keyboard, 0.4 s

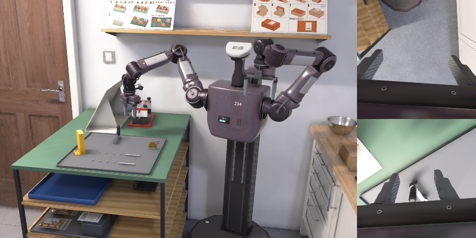R -267 643 1931, 0 100 3, 81 2 -58, 57. L 357 395 1488, 0 100 0, 88 0 -48, 110. Base. Camera 779, 1 33 95, 100 -2 0

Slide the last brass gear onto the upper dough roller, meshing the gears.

R> d38 f19 s86 q19
